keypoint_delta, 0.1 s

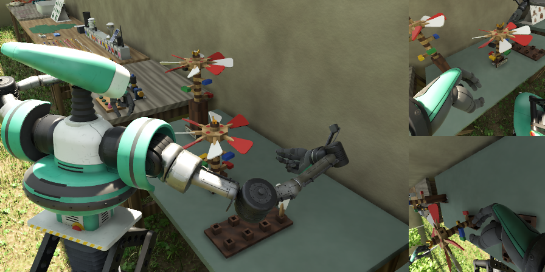R 250 663 1060, -89 4 45, 28 83 48, 25, tips 15 27 124, 24 67 125, 6 67 126, -10 40 66, -22 39 60. L -356 618 1339, 12 91 -41, -95 -1 -31, 24, tips 15 -27 124, 24 -66 126, 6 -66 126, -10 -40 66, -21 -39 59. Base. Camera 1629, -1 48 88, 100 3 0

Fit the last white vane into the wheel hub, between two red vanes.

R517480464495553484504535488t500500500i500500500m500500500r500500500l500500500 L500500500504500501496500499m500500500r500500499l500500500 B500500500
